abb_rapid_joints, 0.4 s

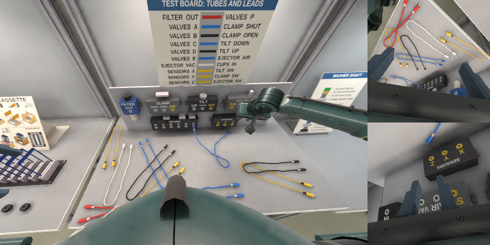R joints 76 63 -85 115 50 -74 72, 514 -305 203, 53 -14 -84, 26 97 0, 28. L joints 93 117 -84 122 112 -85 -56, 265 436 284, 19 -33 -92, 88 47 2, 110. Torso joints 500. Base. Head -3 45. Camera 109 -5 590, 71 -4 -71, -5 -100 0
T_ROB_R: MoveAbsJ [76.2,63.3,-84.7,114.7,50.2,-74.0,71.9], vmax, fine, tool0;
T_ROB_R: g_MoveTo 28.0;
T_ROB_L: MoveAbsJ [93.1,116.5,-83.7,122.1,111.8,-85.0,-56.1], vmax, fine, tool0;
T_ROB_L: g_MoveTo 110.0;
Set_torso [499.7];
Set_base [0.0,0.0,0.0];
Set_head [-2.9,45.0];

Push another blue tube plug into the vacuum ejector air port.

T_ROB_R: MoveAbsJ [68.3,40.7,-86.7,98.0,41.5,-89.5,104.7], vmax, fine, tool0;
T_ROB_L: MoveAbsJ [93.0,116.6,-83.7,122.1,111.8,-84.9,-56.1], vmax, fine, tool0;
Set_head [-3.0,44.9];
